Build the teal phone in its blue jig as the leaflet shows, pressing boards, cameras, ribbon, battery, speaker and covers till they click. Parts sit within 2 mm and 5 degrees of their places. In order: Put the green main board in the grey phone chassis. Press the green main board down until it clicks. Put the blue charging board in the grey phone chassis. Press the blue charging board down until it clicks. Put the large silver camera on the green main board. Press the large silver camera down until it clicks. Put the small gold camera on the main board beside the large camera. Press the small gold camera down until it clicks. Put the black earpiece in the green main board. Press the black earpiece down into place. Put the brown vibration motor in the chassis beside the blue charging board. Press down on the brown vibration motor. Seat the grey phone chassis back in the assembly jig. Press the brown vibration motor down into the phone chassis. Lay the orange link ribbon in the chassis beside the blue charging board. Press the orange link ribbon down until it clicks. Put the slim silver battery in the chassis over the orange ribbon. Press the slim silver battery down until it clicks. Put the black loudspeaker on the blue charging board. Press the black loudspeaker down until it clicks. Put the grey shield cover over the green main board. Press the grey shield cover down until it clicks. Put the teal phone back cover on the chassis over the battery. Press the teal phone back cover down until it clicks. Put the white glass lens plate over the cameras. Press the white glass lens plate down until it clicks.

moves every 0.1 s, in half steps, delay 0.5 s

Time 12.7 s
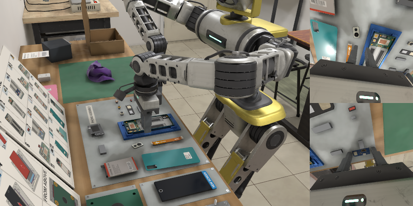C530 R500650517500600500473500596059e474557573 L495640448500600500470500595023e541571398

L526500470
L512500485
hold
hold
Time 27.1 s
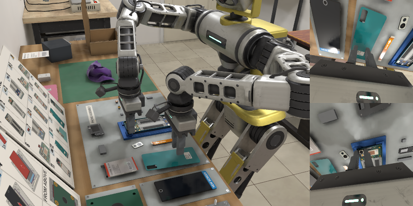C530 R480645456500600500471500596017e478568525 L515640424500600500470500595023e574574384

hold
R501500502500500500484
R502500503
R500500504
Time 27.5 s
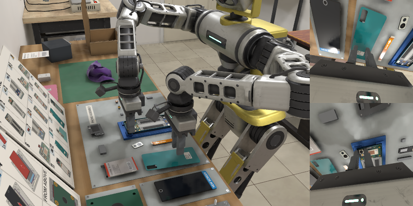C530 R480645456500600500471500596017e478568525 L515640424500600500470500595023e574574384

R500502504
R501506502
R501508502
R500510500
R500514500
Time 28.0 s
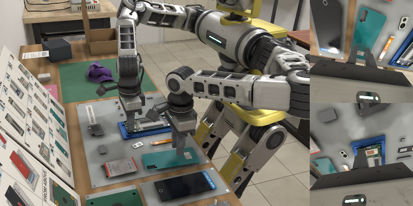C530 R480645456500600500471500596000e478568525 L515640424500600500470500595023e574574384

R500516500
hold
hold
R500502500
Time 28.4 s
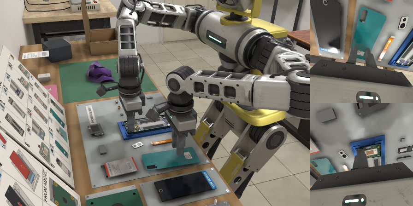C530 R480645457500600500471500596000e478568526 L515640424500600500470500595023e574574384

R501494502
R501488502e503486501
R499486506
R494486518
R487484536500500500518
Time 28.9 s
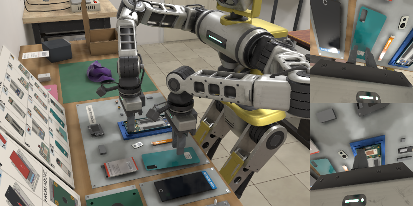C530 R480646457500600500471500596000e478568526 L515640424500600500470500595023e574574384

R479486560
R473492581
R467498598
R465500607e484484599
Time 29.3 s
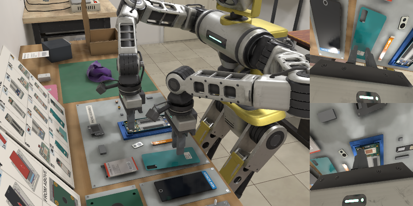C530 R480644458500600500471500596000e478566526 L515640424500600500470500595023e574573384

R466500601
R472500588
R479504565
R486506542
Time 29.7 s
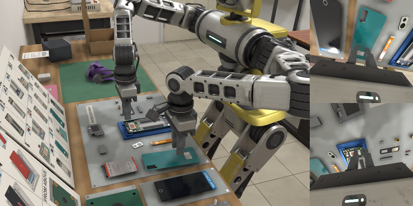C530 R475641472500600500471500596018e474563538 L515640424500600500470500595023e574573384

R492506521
R496506509
R499506503
hold
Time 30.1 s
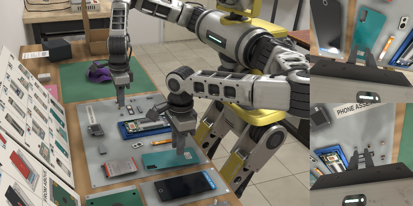C530 R468641492500600499471501596018e472561558 L515640424500600500470500595023e574573384

hold
hold
hold
hold
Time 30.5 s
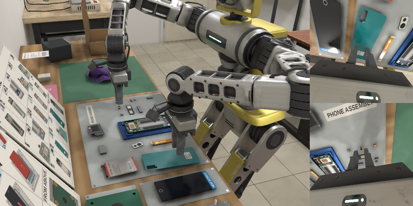C530 R467643497500600500471500596018e472561564 L515640424500600500470500595023e574573384

hold
R499502498500498500500
hold
R499508498500498500500
R499512498500498500500
R497518499500498500500
R498520501500498500500
R500516500
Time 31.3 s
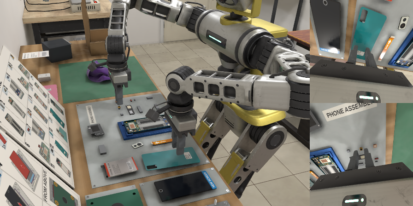C530 R467643496500600500470500595018e472562564 L515640424500600500470500595023e574573384

R500510500
hold
hold
R500500500500500500490
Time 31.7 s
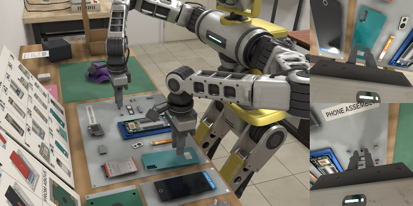C530 R466645496500600500469500595018e471563563 L515640424500600500470500595023e574573384

hold
hold
hold
hold
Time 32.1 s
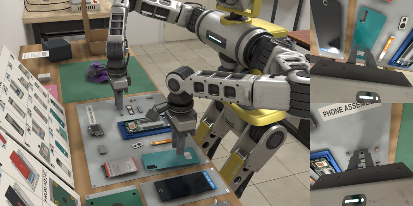C530 R466648496500600500468500595018e471564562 L515640424500600500470500595023e574573384

hold
R500492500
R502482499
R504470495
R506466487e506478491
R514474463
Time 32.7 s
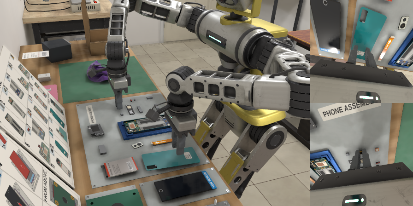C530 R466648496500600500468500595009e471564562 L515640424500600500470500595023e574573384

R525488437
R536498414500502500500
R543500398
R545500392e519506394
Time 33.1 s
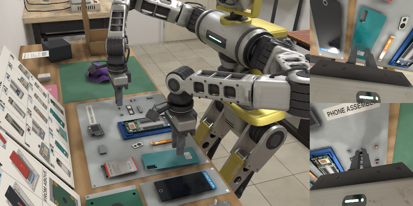C530 R467643495500600500468500595009e471563563 L515640424500600500470500595023e574573384

R545502394500502500500e526508399
R538504413
R528508435
R516512464
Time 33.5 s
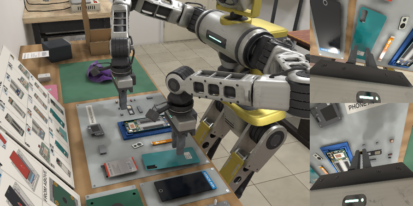C530 R473641481500600500469500595009e472561551 L515640424500600500470500595023e574573384

R507514484
R500510496
R499506498
hold
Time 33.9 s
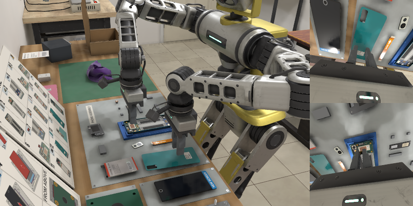C530 R482641460500600501470499595009e477563530 L515641424500600500470500595023e574573384

hold
hold
hold
hold
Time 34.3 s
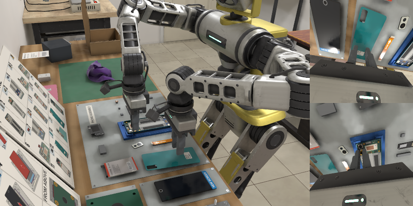C530 R483644457500600500470500595009e479566525 L515640424500600500470500595023e574573384

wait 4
R498502501500502500500
R498506501
R501508502
R501506502
R500504500
hold
R500502500
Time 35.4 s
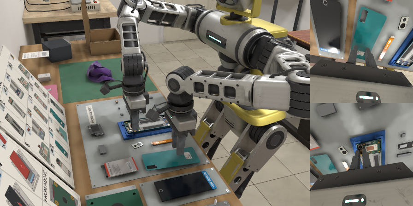C530 R483644457500600500471500596009e479566525 L515640424500600500470500595023e574573384

hold
hold
R500500500500500500504
hold
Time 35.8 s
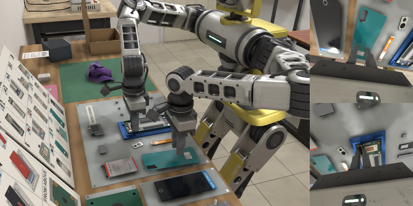C530 R483645457500600500471500596009e478567525 L515640424500600500470500595023e574573384

hold
hold
hold
hold
R500498500
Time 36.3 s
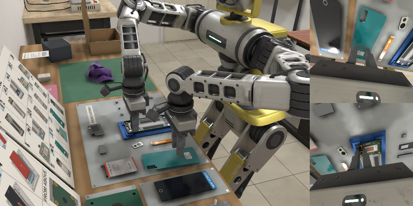C530 R483645457500600500471500596013e478567525 L515640424500600500470500595023e574573384

hold
R500496500
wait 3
R501500502500500500488
R502500503
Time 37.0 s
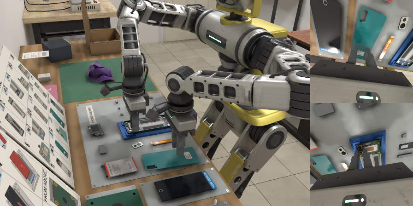C530 R483645457500600500471500596013e478567525 L515640424500600500470500595023e574573384

R502500503
R502502503
R501504502
R501508502
R500510500
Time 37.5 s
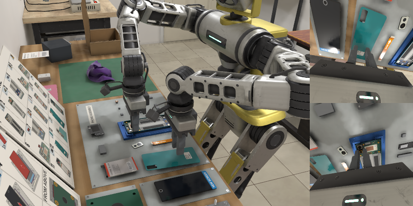C530 R483645457500600500471500596000e478566525 L515640424500600500470500595023e574573384

R500514500
hold
hold
hold
